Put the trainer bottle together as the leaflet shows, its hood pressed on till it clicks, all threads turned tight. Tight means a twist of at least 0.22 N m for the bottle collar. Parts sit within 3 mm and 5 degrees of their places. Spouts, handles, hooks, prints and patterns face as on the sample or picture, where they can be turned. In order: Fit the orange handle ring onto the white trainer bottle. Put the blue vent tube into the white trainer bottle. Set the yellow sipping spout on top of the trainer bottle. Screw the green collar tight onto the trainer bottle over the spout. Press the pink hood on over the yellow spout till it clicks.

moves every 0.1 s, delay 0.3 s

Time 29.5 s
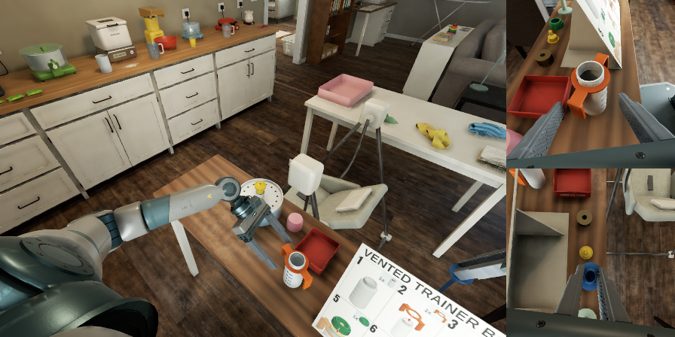C543 R621640319479595524577500564022e646599221 L521674344563565458447497415091e405624329

R446490543500495500500
R443490538501495500500
R440491531501495500500
R436492520501495500500
R434493509500495500500
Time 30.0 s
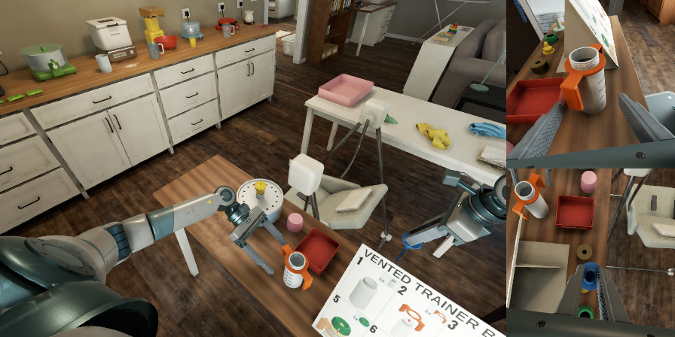C543 R597637340477595523572500570022e634601250 L521682344569552450441500419091e409629325

R433494497500494500500
R433495486500494501500e475511521
R436497476500495501500e477514514
R438497469500495501500e484508511
R442497464500495500500e491501509
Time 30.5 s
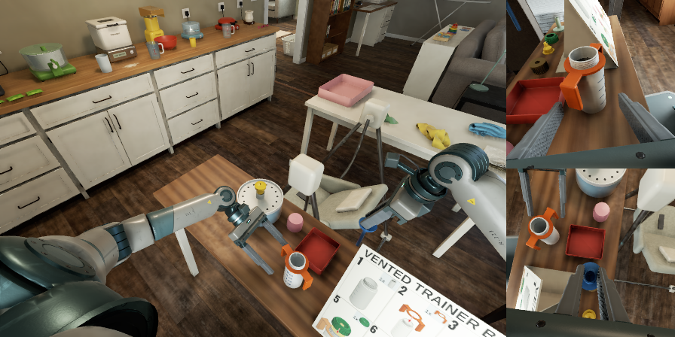C543 R570634347476595521566500575022e623603264 L521682344569553450441500419091e410629325

R448499463500495500500e490501509
R459499469e490503507
R471499478 L500499499
R485499487
R493499494500499501500
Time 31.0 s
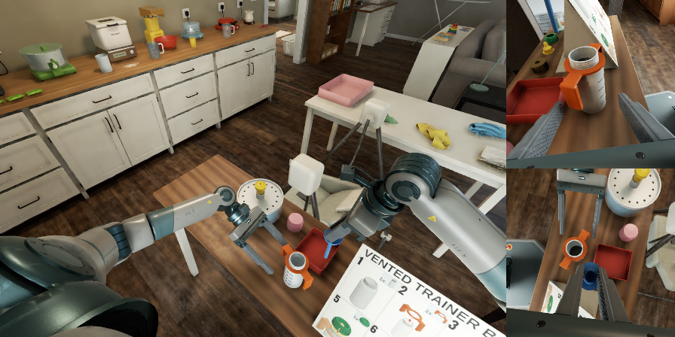C543 R545633334475595520561499579022e617605268 L521682344569553450441500419091e410629325

R498499497
hold
hold
hold
hold
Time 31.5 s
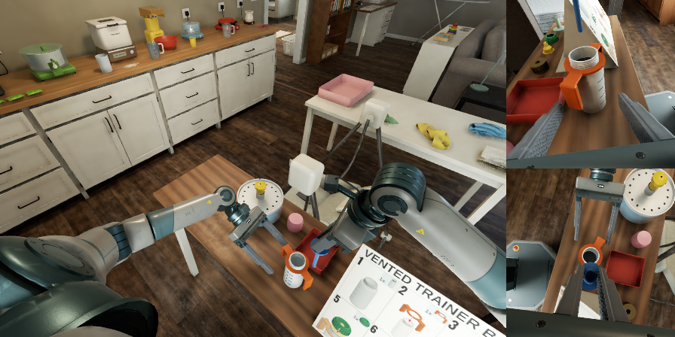C543 R539633330474595519559500580022e616606268 L521682344569553450441500419091e410629325

R502500498 L501499498
hold
hold
R501499498
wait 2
R495501502 L505503495500500500497
R488504507 L511507491500500500497
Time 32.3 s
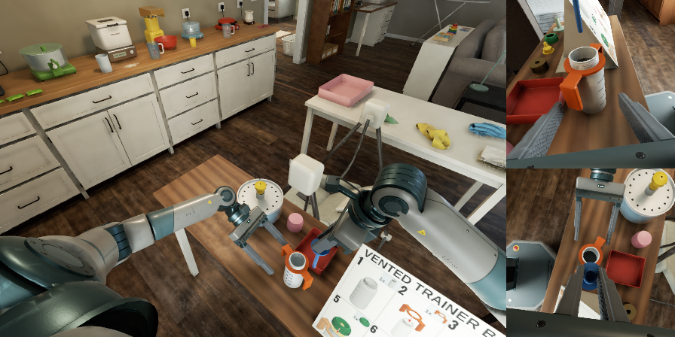C543 R539633330474594520559500580022e616606268 L521682344569553450441500419091e410629325

R479512515 L520514484
R474521520 L527520479
R477535516 L532524475
R485546510 L533524475
R493554503500500500500 L529520479
R499548500 L522515484
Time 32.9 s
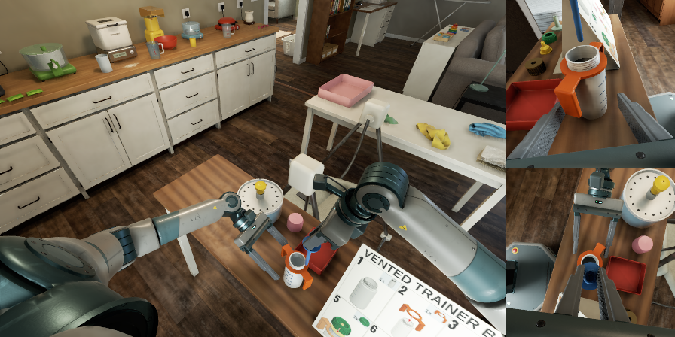C543 R532638335474594519559500580022e609608273 L528688339569552450441500419088e416634323

R501536499 L513508490
R500526498
R500518499
R500515498
R500514499
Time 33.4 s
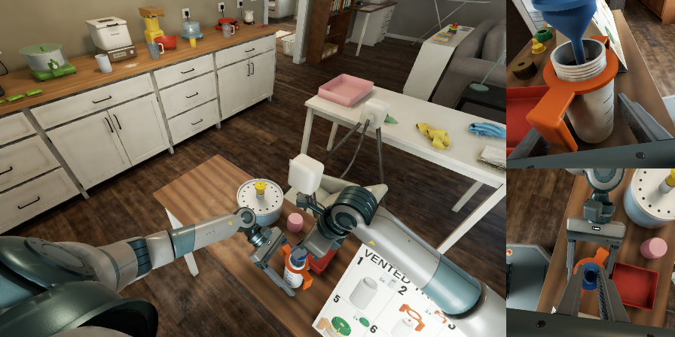C543 R530657337474595519559500580022e606616268 L537695332569552450441500419088e422638320

R500511499
R501507499
hold
hold
hold
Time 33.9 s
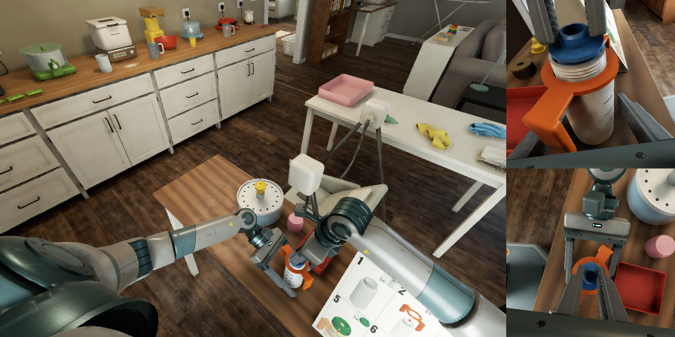C543 R530664337474595519559500580022e606619266 L538695332569553450441500419088e422638320

R500501498500500500534 L500499499500500500460
hold
R500500499
hold
R500494499
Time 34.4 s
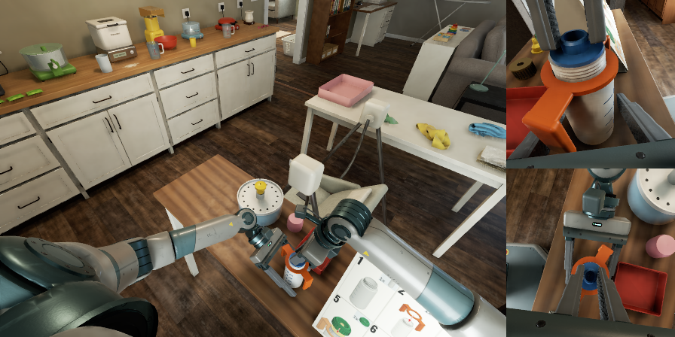C543 R530664337474595519559500580042e606619265 L538695332569552450441500419061e422638320

R500488498e499498503
R501475499e501492507
R503460500500499500500e503484513
R508448503500498500500e508475518
R516442507500497500500e512469519
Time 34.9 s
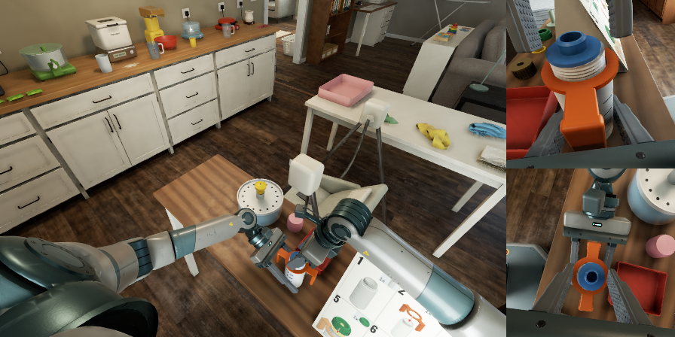C543 R530663337474595519559500580056e606618266 L537695332569552450441500419061e422638320

R529449512500496500500
R542463519500496500500
R552483524500496500500
R556502527500497500500
R557516526500498500500
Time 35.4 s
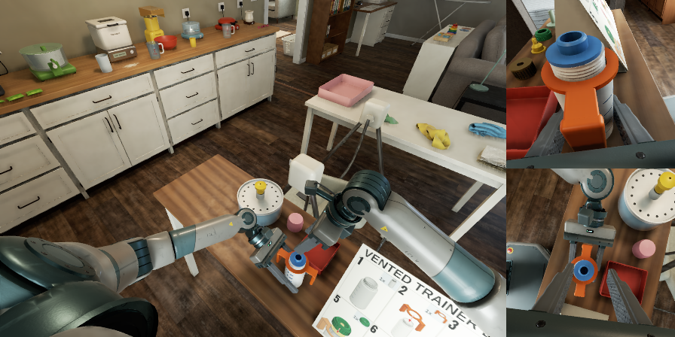C543 R536642340473595518556500583056e612606272 L538695332569552450441500419061e422638320

R557525523500498500500
R557529518501498500500
R558532511501498500500
R558534502501498499500
R558534493501498499500e515508476
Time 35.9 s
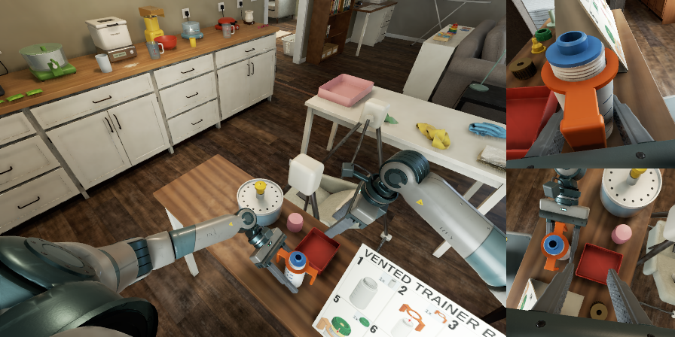C543 R559645351472595516553501585056e619602268 L537695332569552450441500419061e422638320

R556534484501497500500e516510472
R554533476
R551532469500498500500
R548532463500498499500
R545531459500498499500
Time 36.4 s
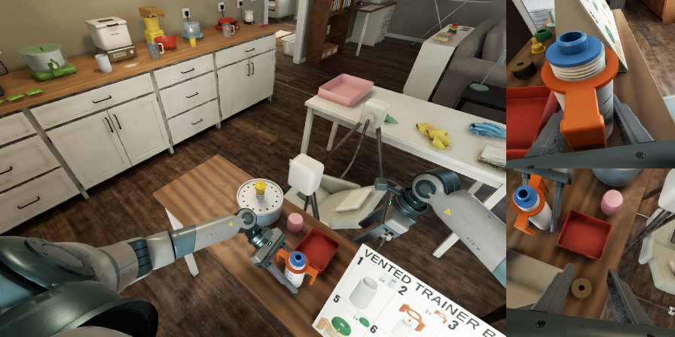C543 R583660351471594516550500587056e627605257 L537695332569552450441500419061e422638320

R543530456500497500500
R542528456
R540527457500498500500 L500499499
R534523463
R525517472500499499500
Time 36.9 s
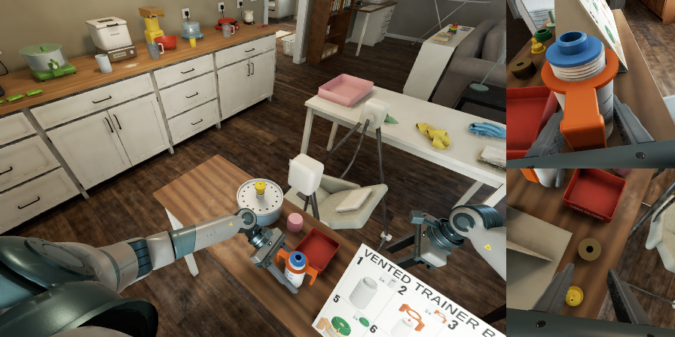C543 R603674335471594515547500589056e635608239 L537695332569552450441500419061e422638320

R516510482
R507505491500499500500
hold
R500500499
hold
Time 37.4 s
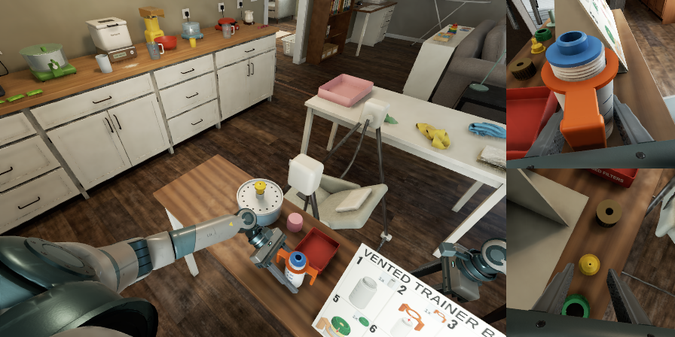C543 R615682323471595515545500589056e639609228 L537695332569553450441500419061e422638321

hold
hold
hold
hold
R498499500
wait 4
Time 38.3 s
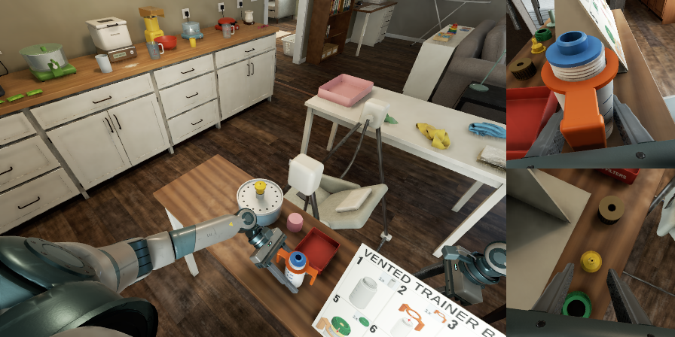C543 R615682323470594514545500590056e639609228 L537695332569553450441500419061e422638320

Re504492504
Re510481506
R500498499e515472508
Re515469509
Re514468510
Re512468512
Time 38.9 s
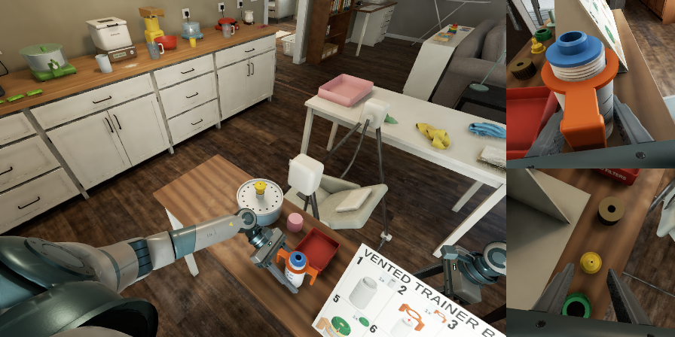C543 R615682323471594514544500590056e641604229 L537695332569553450441500419061e422638320

Re511468513
Re509469514
Re507470516
Re506469516
Re504470518
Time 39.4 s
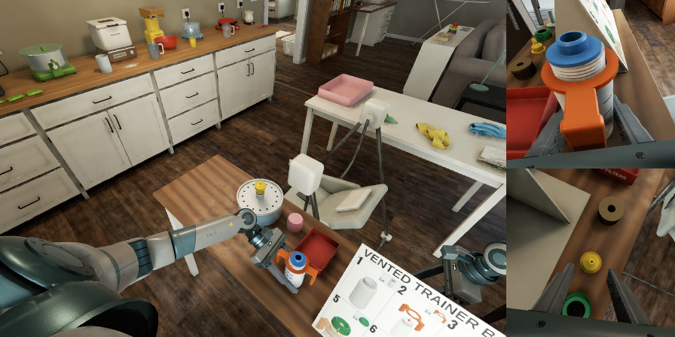C543 R615682323471594515545500590056e647590233 L537695332569553450441500419061e422638320

Re503469519
Re501470520
Re499470522
Re498471521
Re496472523
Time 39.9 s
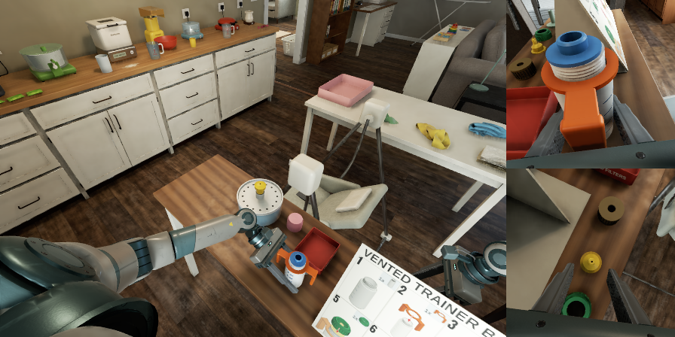C543 R615682323470594515545500590056e649577240 L537695332569553450441500419061e422638320

Re495473522
Re493475524
R499499499e492475522
Re491478522
Re490480522
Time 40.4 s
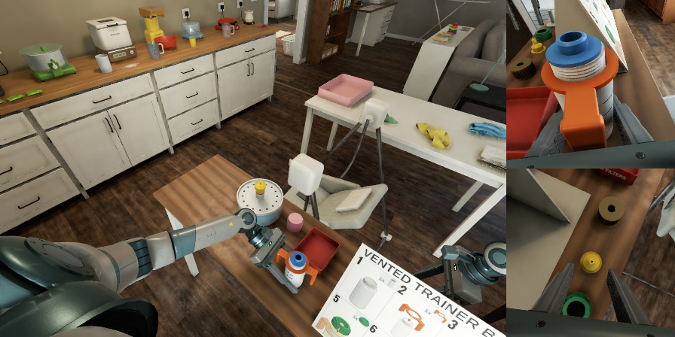C543 R615682323470594515545500590056e648564248 L537695332569553450441500419061e422638320

R500499499e491484518
hold
hold
hold
hold
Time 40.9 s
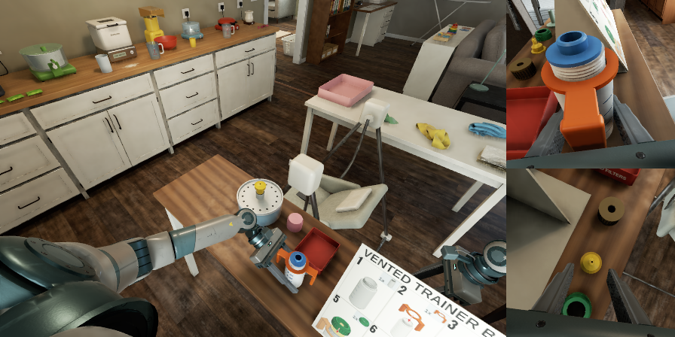C543 R615682323470594515545500589056e645556256 L537695332569553450441500419061e422638320

R496505501e498509502
R493512504500500499500e497520503
R488525507e494535505
R485534508e492545504
R486534507e492545501
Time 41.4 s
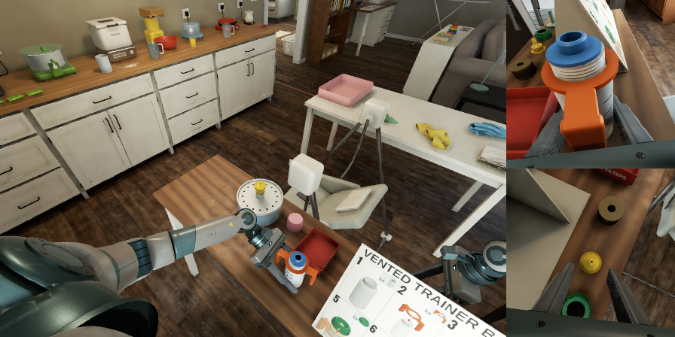C543 R614684323471594514545500590056e644557256 L537695332569553450441500419061e422638320

R489528505e492538501
R494516502e495524500
Re497513500
hold
R500499499
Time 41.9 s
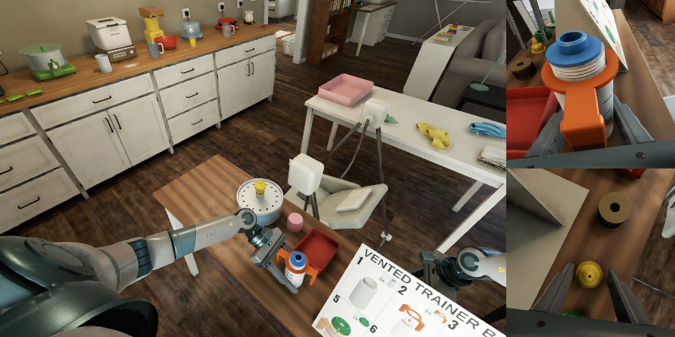C543 R609696326471595514544500590056e642572257 L537695332569553450441500419061e422638320

hold
hold
R499499499500500500470
hold
hold
hold
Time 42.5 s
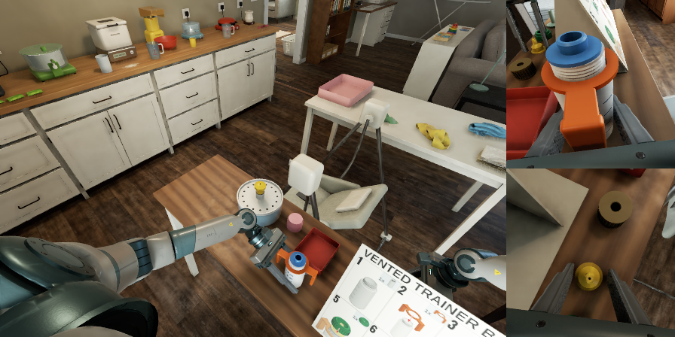C543 R609697326471595514545500589045e642573257 L537695332569553450441500419061e422638320

R500495499
R500488499e504500494
R500474499500501500500e508490490
R500457499500502500500
R499441500500504500500
R498433500500504500500
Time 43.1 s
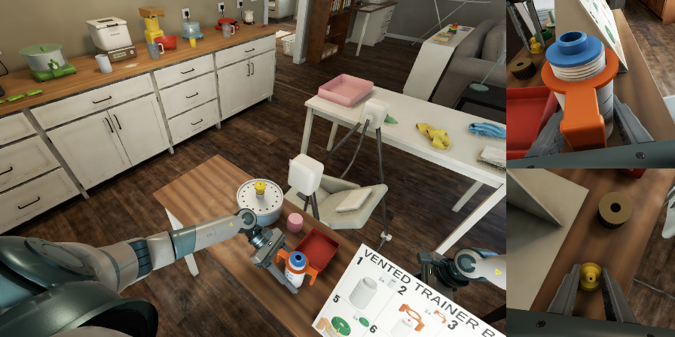C543 R609695326471595514545500589034e643572255 L537695332569553450441500419061e422638320

R496430501500505500500e512459485
R493429504500505500500e510464485
R489430508500505501500e505466492
R483432513500505501500
R476436519499505500500
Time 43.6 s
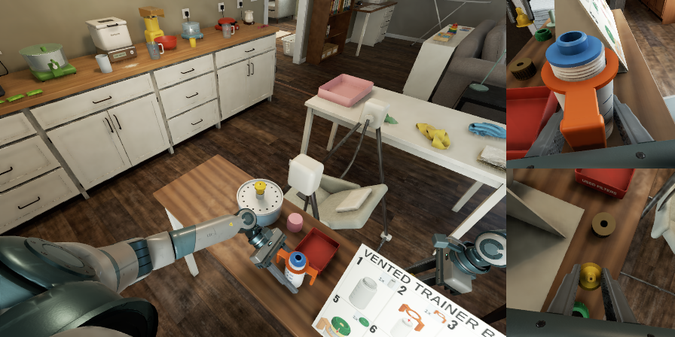C543 R609670327473595517550499587034e649554249 L537695332569553450441500419061e422638320

R468443525499505500500
R460451531500505500500
R453461535500505500500
R447471535500505500500e471480541
R442481531500505500500e466483545
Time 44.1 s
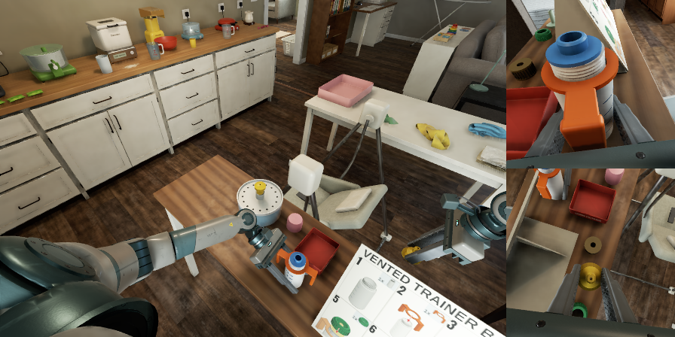C543 R600644335474595518556500583034e646540253 L537696332569553450441500419061e422638320

R436492522501506500500
R434504510501506500500
R434515496501506500500
R437523485501506501500
R441528476500506501500
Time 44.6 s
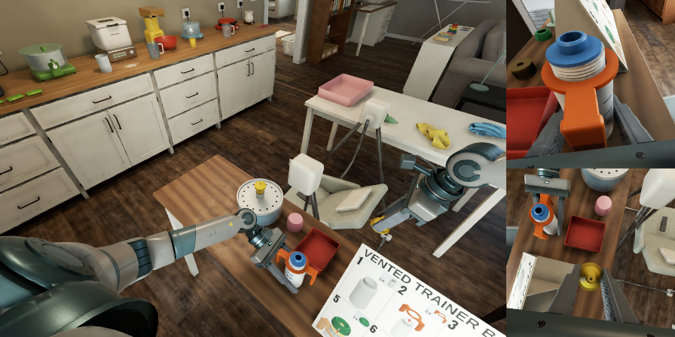C543 R577634347475595520563500578034e632532270 L537695332569553450441500419061e422638320

R445532470500505501500e477515525
R449534467500505501500e483529521
R452535466500505501500e487538518
R459530470e487535516
R469522477500503500500e488528513
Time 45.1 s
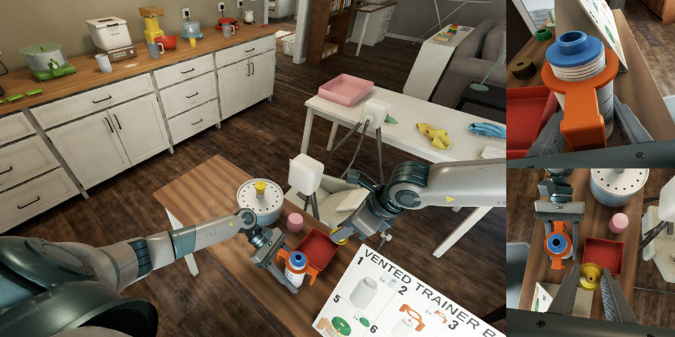C543 R552645340477595522569499573034e622534282 L537695332569553450441500419061e422638320

R480513485500502500500e492519508
Re495512504
R496502496
R500500498
hold
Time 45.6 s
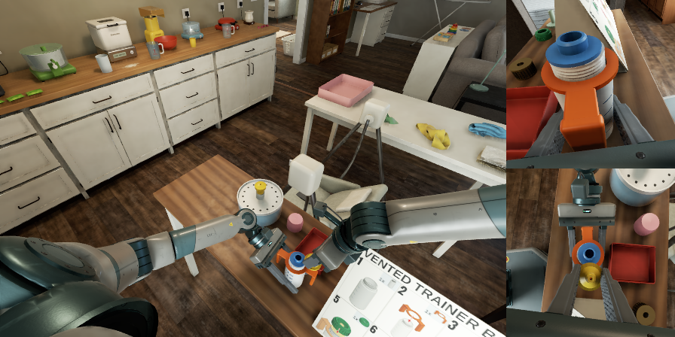C543 R537656331478595523572500569034e617546287 L537695332569553450441500419061e422638320

hold
hold
hold
R501500498
hold
hold
R501499498
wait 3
